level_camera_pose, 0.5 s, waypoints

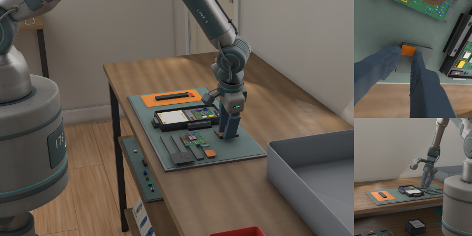R 111 675 1517, -7 95 29, -24 -30 92, 21. Base. Camera 706, -1 39 92, 100 4 0
R528669629493595529476470592021 B500500500

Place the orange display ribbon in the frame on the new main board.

R528670629493595529476470592018
